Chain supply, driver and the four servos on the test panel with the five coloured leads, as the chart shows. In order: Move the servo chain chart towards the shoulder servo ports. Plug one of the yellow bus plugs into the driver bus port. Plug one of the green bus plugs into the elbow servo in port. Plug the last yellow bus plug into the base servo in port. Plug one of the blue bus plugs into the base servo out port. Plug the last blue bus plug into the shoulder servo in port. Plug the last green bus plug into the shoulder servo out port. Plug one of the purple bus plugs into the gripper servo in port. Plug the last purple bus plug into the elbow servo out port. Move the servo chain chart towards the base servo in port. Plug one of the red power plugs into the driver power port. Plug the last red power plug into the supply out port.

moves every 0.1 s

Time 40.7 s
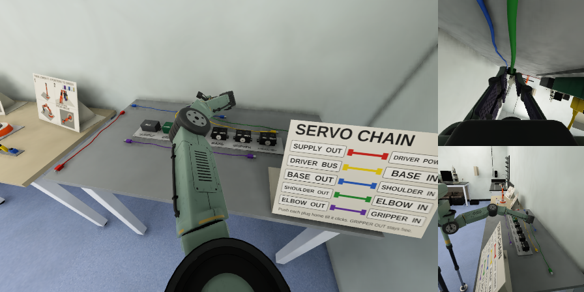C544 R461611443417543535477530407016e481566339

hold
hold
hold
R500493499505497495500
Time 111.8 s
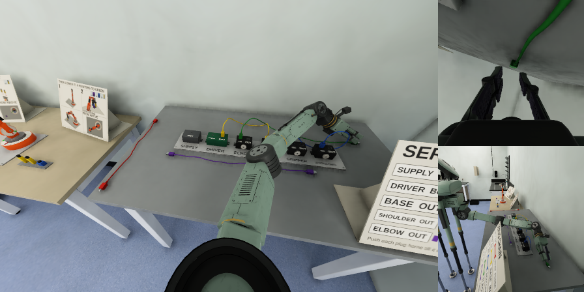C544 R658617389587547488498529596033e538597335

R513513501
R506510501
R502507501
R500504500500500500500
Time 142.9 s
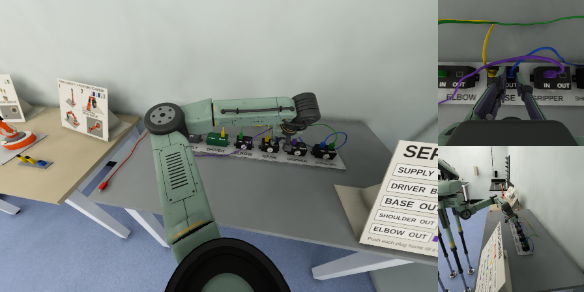C544 R563608375508586550599501483020e469560334

hold
R499491495
R497471486e497483494
R497456481e498475492
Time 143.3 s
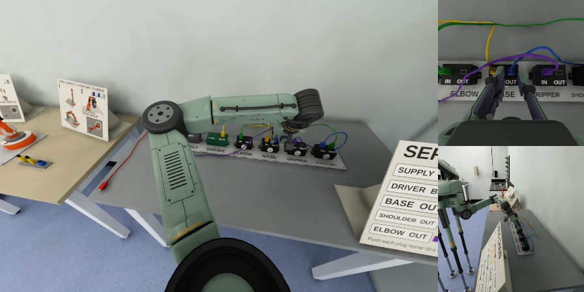C544 R563602373508586550599501483025e468557333

R498451483e500475492
R498451487e502476492
R498451488e503477492
R498462491e503483494
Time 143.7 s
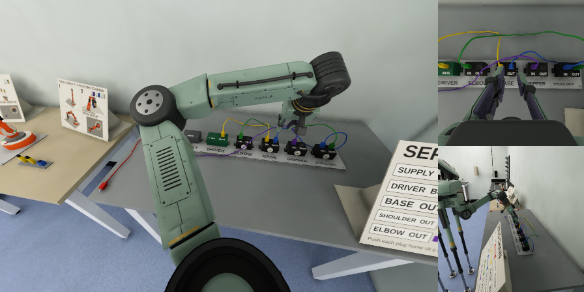C544 R562580366508586550599501483025e469547329

R499483496
R500496500
hold
hold
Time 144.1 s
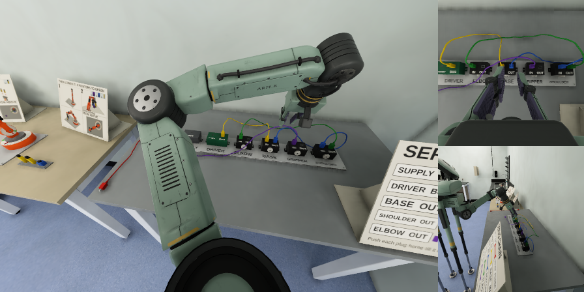C544 R561576365508586550599501483025e469545328

hold
R500501500
R500502500
hold
hold
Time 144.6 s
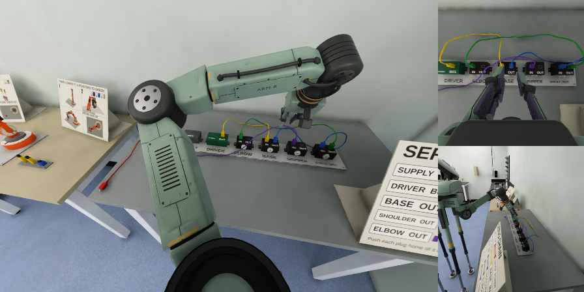C544 R561576365508586550599501483025e469545329

hold
B499497500
B494491500
R501500500 B486483500
B479475500
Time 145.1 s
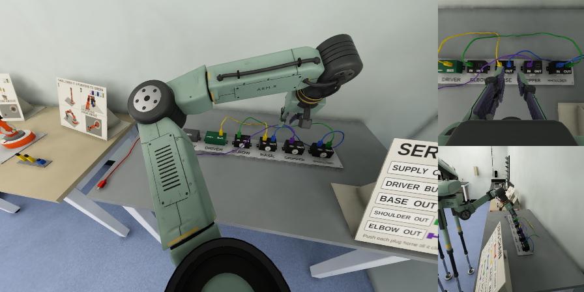C544 R561576365508587549599501483025e469545328

B475468500
B472465500
B472464500
B473466500
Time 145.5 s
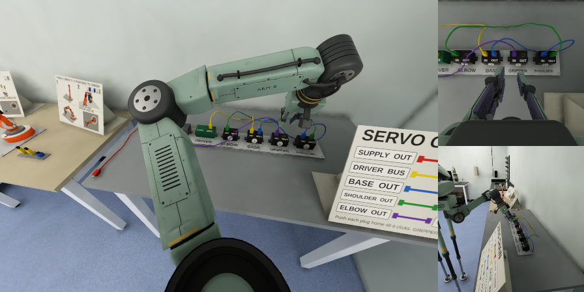C544 R562576365508586550599501483025e469545329

B477471500
B482477500
B488485500
hold
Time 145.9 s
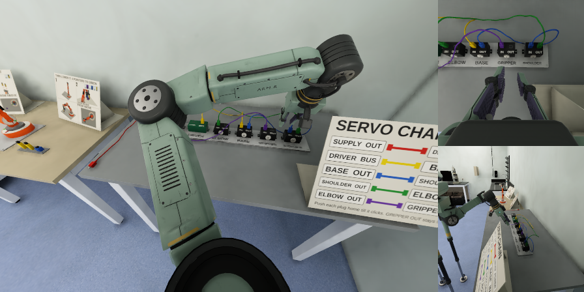C544 R561576365507586550599501483025e469545329

hold
hold
hold
hold
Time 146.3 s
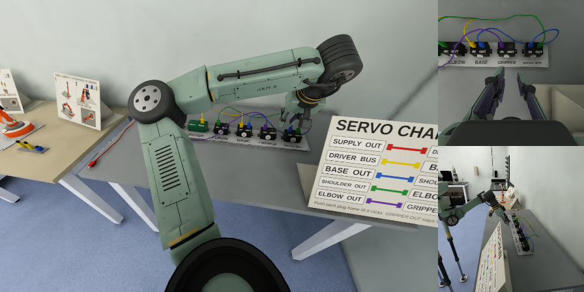C544 R561576365508586550599501483025e469545329

hold
hold
R491499502500503504505
R481498505500505508500
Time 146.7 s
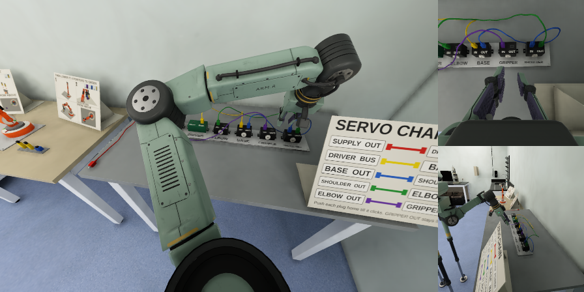C544 R559576366506587550598505480028e468545328

R474499507500505510500
R471500508500505510500
R469500508500505510500e484497490
R469500508500505510500e485496489
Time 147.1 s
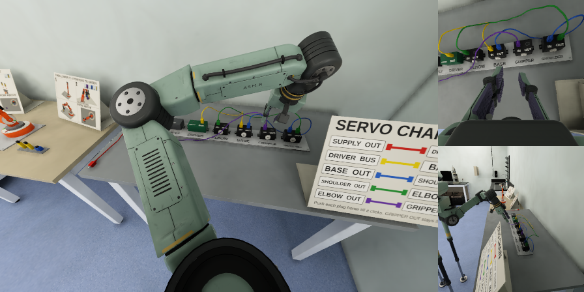C544 R546576369497587550594519473030e463544325

R470501508499505511500e487496490
R469502509499505511500
R469502509499504511500
R469503508499504511500
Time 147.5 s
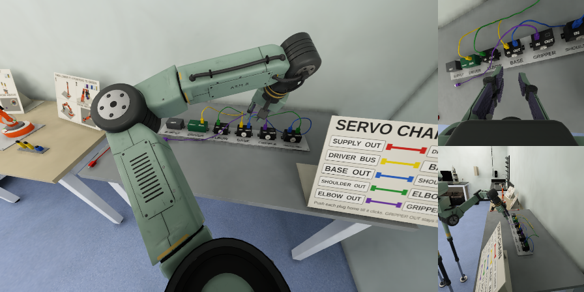C544 R533577373486586549588533466030e457543321

R470503508498504511500
R470503508498504511500e491496491
R470503508497503511500e492494491
R469503508497503512500e493495492
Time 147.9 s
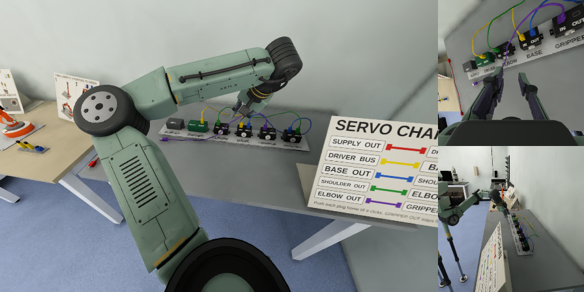C544 R520578377475585547579546460030e452543317

R470504508496503512500e494497493
R470505508496503512500e495497493
R471505507495503512500e495497494
R470506507495503512500e496497495
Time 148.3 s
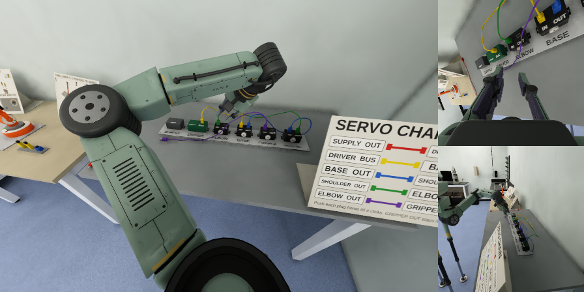C544 R506580380462582542568556452030e450541314

R470506508494503512500e496497495
R470507507493503512500e498497496
R471507507493503512500e498498497
R472508507493503512500e499498498
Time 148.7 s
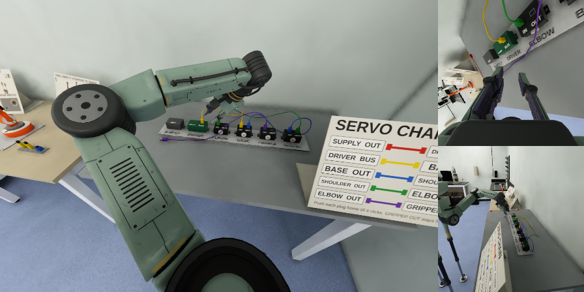C544 R493584383449578536554562443030e448540312

R472509507492504512500e500498499
R471510507491504513500e500499499
R471511507491504513500e501499500
R472512507491504512500e502500501
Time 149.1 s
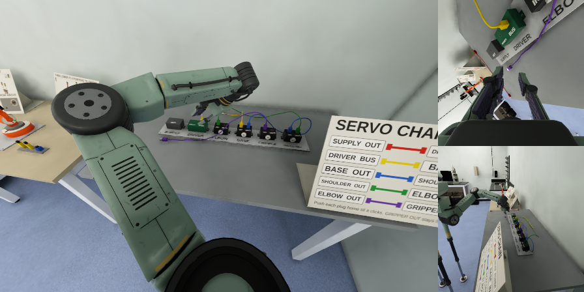C544 R481588386437572530539562432030e448540312

R473513506490504512500e502501503
R474514506489504513500e503503505
R475516506489504513500e504502505
R475518505489504512500
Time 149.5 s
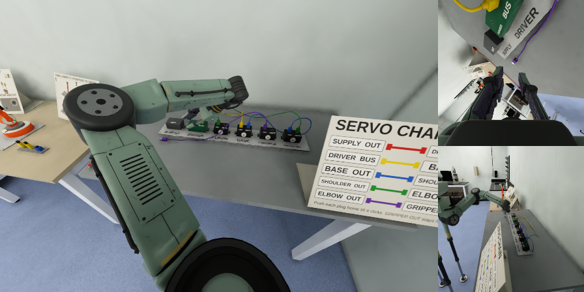C544 R469595389426563522523556420030e450541314

R477519505489505512500
R478522505488505512500
R481524504488505512500
R484524503487506512500
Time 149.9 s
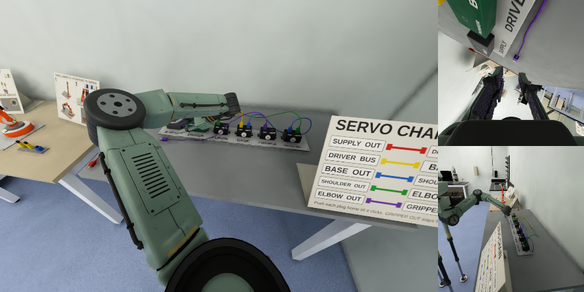C544 R460605391417552518508543410030e451544317

R489520502487506512500
R493515501489506511500
R497508500493504507500
R499503500
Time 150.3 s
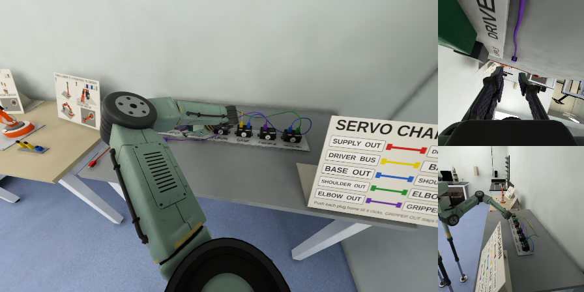C544 R457610391411543517496529405030e454548321

hold
hold
hold
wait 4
R487504501500500500495e495497495
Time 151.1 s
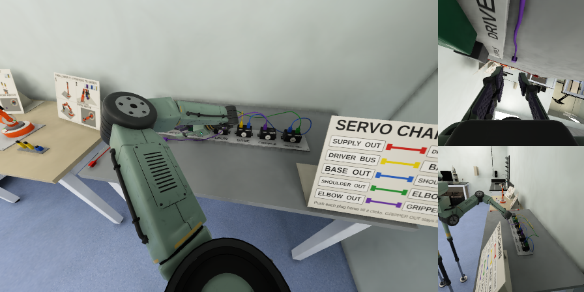C544 R457610392411543517496530405030e454548321

R473509502500501500500e489498491
R467511502
R471511502500502499500
R475512502
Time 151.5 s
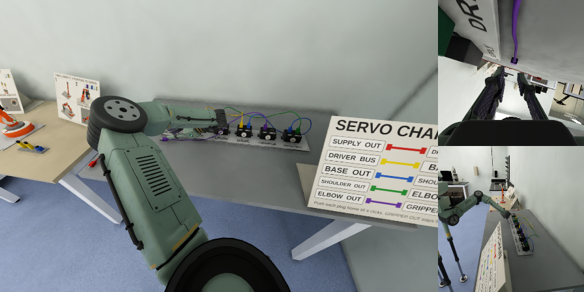C544 R445614393412543518495530405025e449548317

R478514501
R487513501
R495510500
R499507500
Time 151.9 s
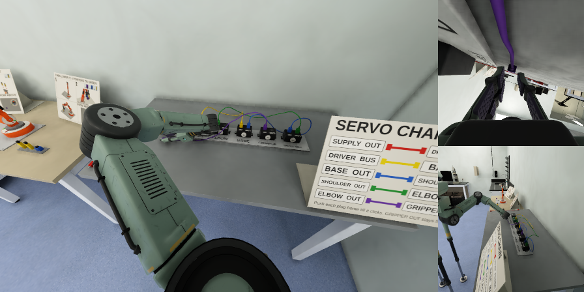C544 R439620393412544519495530405025e446551316

R500504500
hold
hold
R501500500500500500482
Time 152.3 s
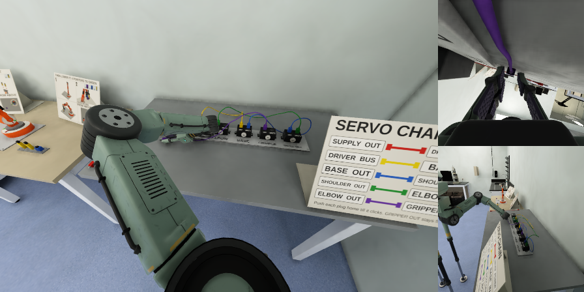C544 R439621393412544519494530405025e446552316

hold
R500500500
hold
hold
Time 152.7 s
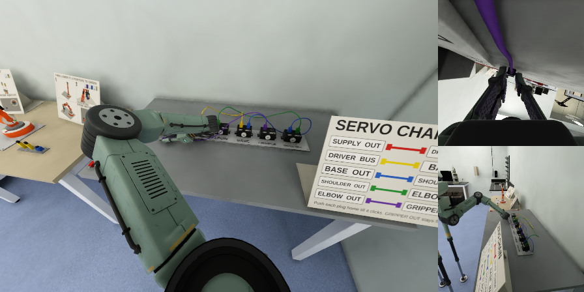C544 R439621393412544519494530405016e446552317

hold
hold
hold
R500497500
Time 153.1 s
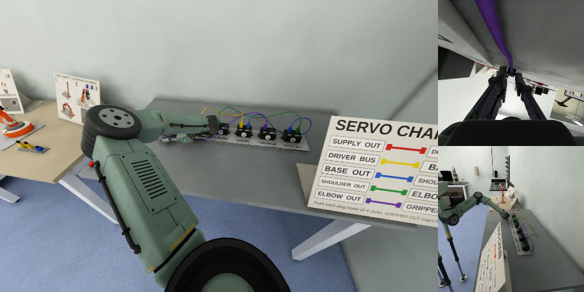C544 R439621393412544519494530405016e446552316

R500491500
R500481500e502488496
R500471500e503481493
R500473500e503483493
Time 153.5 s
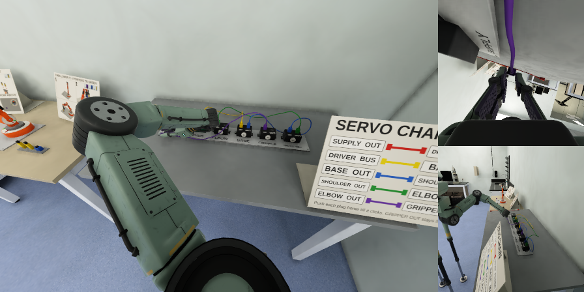C544 R439611393412544519494530405016e446547314

R500486500
R499497500
hold
hold
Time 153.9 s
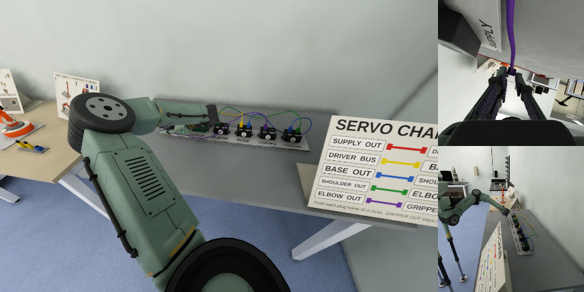C544 R439609393412544519494530405016e447544313

R502493500506497496500
R504487500512494492500
R506481500514493490500
R507479500514493490500e487506491
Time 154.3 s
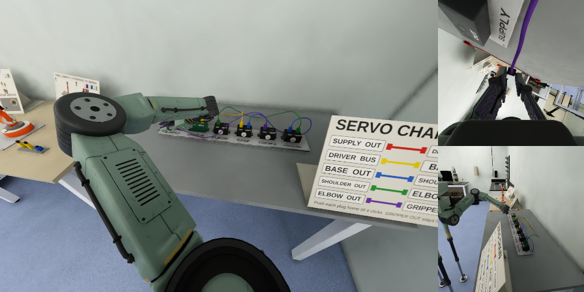C544 R441603393416551520507545411016e445543311

R509479500513493489500
R510481500513493489500
R512481499513494490500
R515481499513494490500
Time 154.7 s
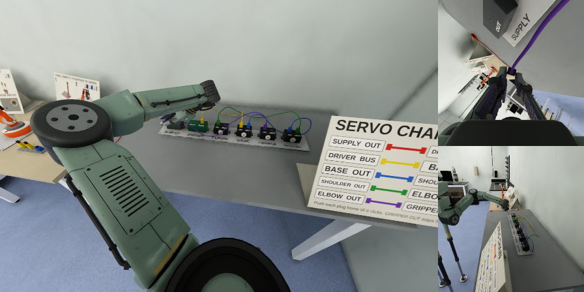C544 R446594393423560523524560423016e440544307

R515483499512494489500
R517484499512494489500
R518485498512495489500
R519486498511495489500e498498496
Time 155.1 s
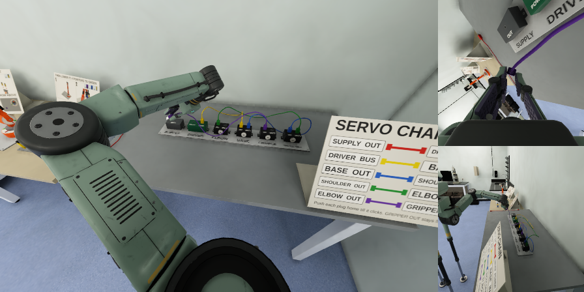C544 R453587392432568528540567438016e439544304

R519488499510495489500e499498497
R521489499510495489500
R522490499510495489500
R522492498509495489500
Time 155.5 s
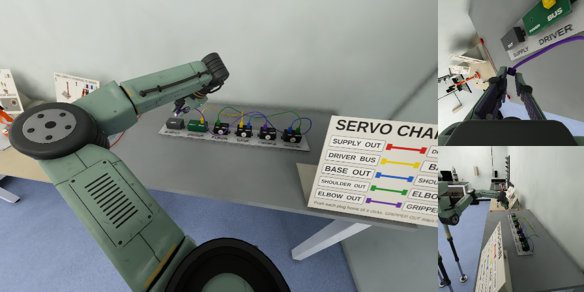C544 R463582391441573534556567452016e438544303

R522493499509495489500
R523494499508496489500
R524495499507496489500e501502503
R524496499507495490500
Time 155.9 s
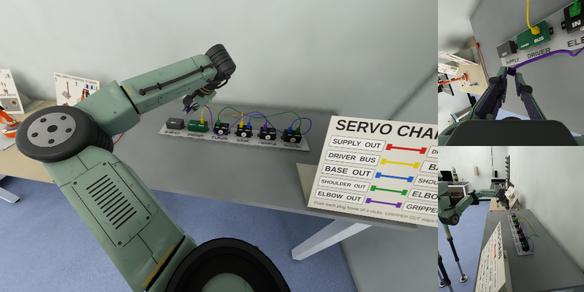C544 R473580391451578540570562464016e438546305

R524498500507495490500
R523500500506496489500e502500502
R524500501506496489500e503498502
R524500501505496490500e503502505
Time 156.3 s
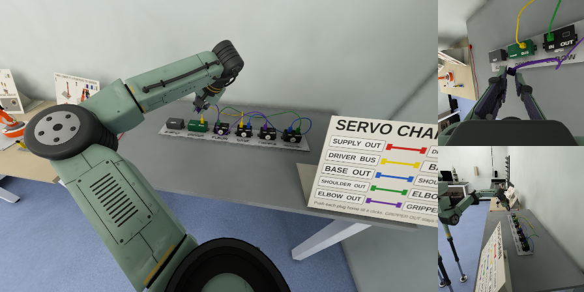C544 R484579391461581544581553475016e439546306

R524503502504496490500e503506508
R523506502504495490500e503508508
R523507502504495489500e504509509
R523507504503496490500
